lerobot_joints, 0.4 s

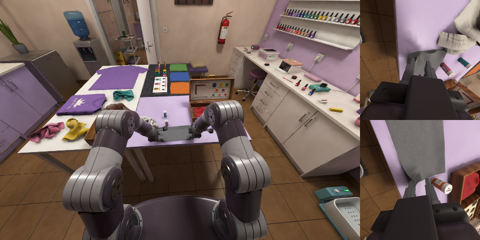R joints -6 31 25 94 21 4 -106, 553 -132 841, 43 7 -90, 90 1 43, 28. L joints -5 23 39 86 57 9 38, 544 116 840, 42 -17 -89, 90 1 43, 28. Torso joints 642. Base. Camera 25 -5 1520, 70 -4 -71, -6 -100 0
{"right_j1.pos": -6.0, "right_j2.pos": 30.7, "right_j3.pos": 25.5, "right_j4.pos": 94.1, "right_j5.pos": 20.8, "right_j6.pos": 4.0, "right_j7.pos": -105.9, "right_grip.pos": 30, "left_j1.pos": -5.0, "left_j2.pos": 23.2, "left_j3.pos": 39.2, "left_j4.pos": 86.4, "left_j5.pos": 57.4, "left_j6.pos": 9.2, "left_j7.pos": 38.1, "left_grip.pos": 30, "t1.pos": 641.7, "forward.pos": 0.0, "left.pos": 0.0, "turn_left.pos": 0.0}

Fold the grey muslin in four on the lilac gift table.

{"right_j1.pos": -6.6, "right_j2.pos": 27.9, "right_j3.pos": 17.5, "right_j4.pos": 104.2, "right_j5.pos": 8.6, "right_j6.pos": 6.2, "right_j7.pos": -90.0, "right_grip.pos": 33, "left_j1.pos": -5.2, "left_j2.pos": 21.0, "left_j3.pos": 28.9, "left_j4.pos": 98.9, "left_j5.pos": 48.2, "left_j6.pos": 10.5, "left_j7.pos": 45.0, "left_grip.pos": 33, "t1.pos": 641.7, "forward.pos": 0.0, "left.pos": 0.0, "turn_left.pos": 0.0}
